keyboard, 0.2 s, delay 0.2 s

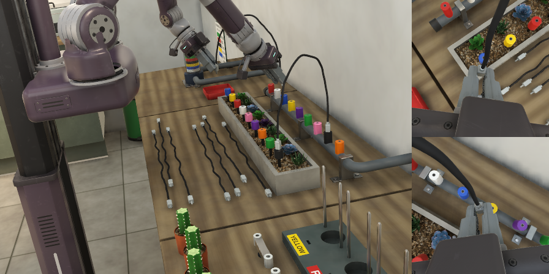R 173 427 1473, 49 79 38, 74 -15 -65, 11. L -25 416 1670, 55 80 -25, -55 13 -82, 11. Base. Camera 589, -5 37 93, 99 12 0

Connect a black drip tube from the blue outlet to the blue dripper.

R> d5 f15 w15 i4 e2 x11 L> d9 f14 s7 k4 q5 l1 x11
